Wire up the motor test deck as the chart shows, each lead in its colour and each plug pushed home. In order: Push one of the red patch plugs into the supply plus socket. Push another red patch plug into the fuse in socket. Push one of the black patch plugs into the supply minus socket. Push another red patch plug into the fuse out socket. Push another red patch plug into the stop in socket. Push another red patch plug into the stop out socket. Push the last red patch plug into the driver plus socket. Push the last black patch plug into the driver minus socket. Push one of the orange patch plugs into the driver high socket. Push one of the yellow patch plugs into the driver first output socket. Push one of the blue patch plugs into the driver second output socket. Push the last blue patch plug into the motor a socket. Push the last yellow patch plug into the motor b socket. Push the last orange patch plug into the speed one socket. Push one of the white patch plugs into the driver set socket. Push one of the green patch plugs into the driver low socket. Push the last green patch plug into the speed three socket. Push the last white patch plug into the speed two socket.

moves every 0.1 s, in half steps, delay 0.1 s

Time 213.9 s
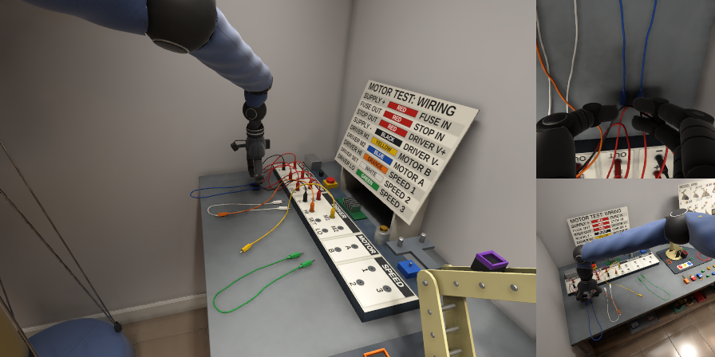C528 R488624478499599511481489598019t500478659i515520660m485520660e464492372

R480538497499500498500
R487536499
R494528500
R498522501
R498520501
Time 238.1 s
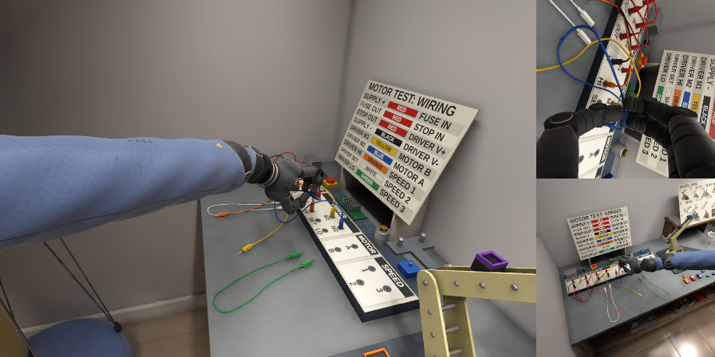C528 R529602419562558552547419535000t500486659i515505661m485512661e435518274

R539504444556530513500
R537506447558530512500e459536484
R536508450559528514500
R535508452560524516500
R532510455560522516500
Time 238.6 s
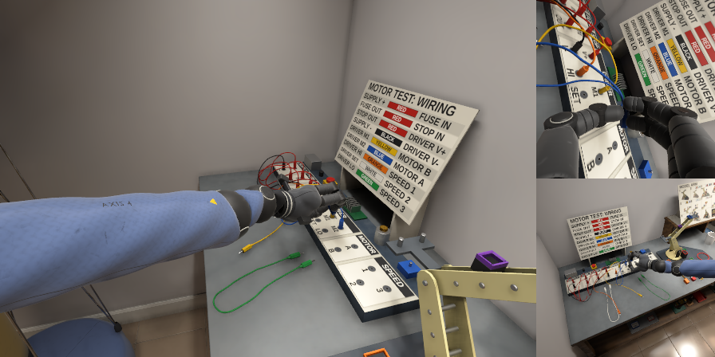C528 R542604403571538559562426473000t500486659i515505661m485512661e424527268

R529512459561520515500
R522514464561518515500e464556523
R523514465562516517500e467556530
R523514470562512517500e468560538
R516518475562510517500e466564545
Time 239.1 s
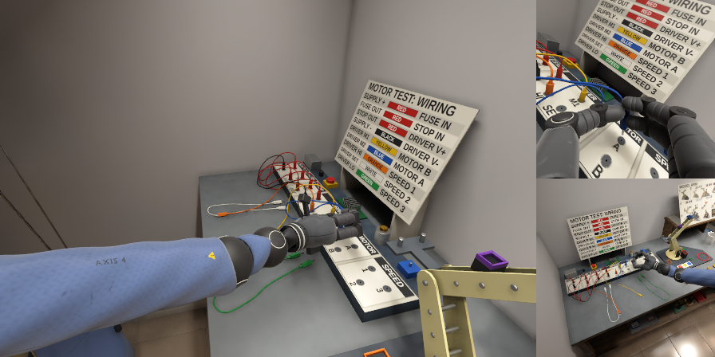C528 R549606393576519562564460435000t500487659i515504661m485511661e414539271

R513520478558508516500t500517488i500486490m500484491
R511528483540506510500
R509532486521504505500
R506520493
R501506497t500514491i500489493m500486493
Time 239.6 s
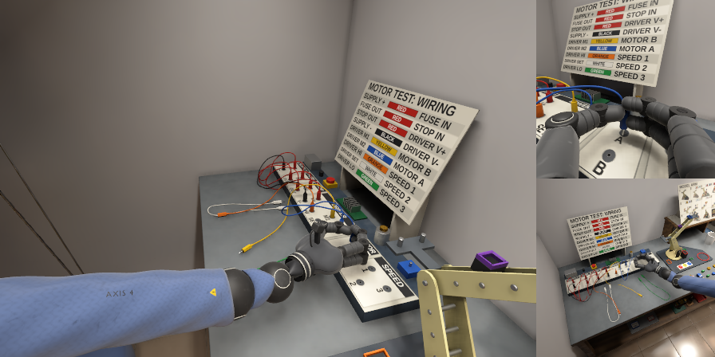C528 R554614387578503563563499422000t500487659i515504661m485512661e407552281

R498498501t500513492i500490493m500488493
hold
R496496501500500500500t500512493i500491494m500489494
Rt500509495i500493496m500491496
R502496506499500498500
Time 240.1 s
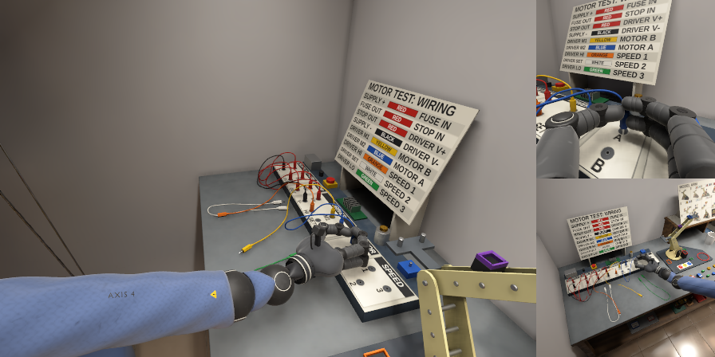C528 R554614387578503562563499422000t500487660i515504661m485511661e407553282

R511496513496500495500i500493495
R513498517496500495500
R507502512497500497500
R498508505
R496510500
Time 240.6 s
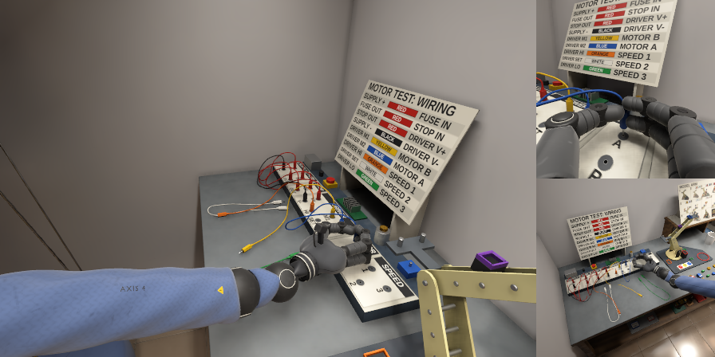C528 R557615389578502562562495422000t500487660i515504662m485511661e409553285

R497508499
R498502501
Rt500511493i500491494m500489494
Rt500513492i500489493m500488494
Rt500515491i500488492m500487493
R498502501t500517488i500486490m500485491
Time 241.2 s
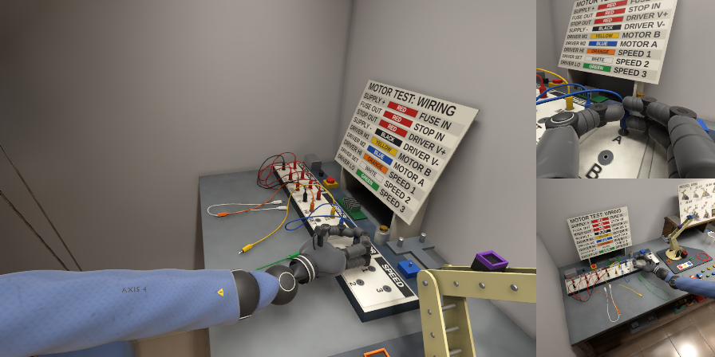C528 R556617389578502562562495422000t500487660i515504662m485512662e409554287

R498506501t500518487i500485489m500484490
R496512501
R496516501i500486490
R496516501
R496520501e506504517
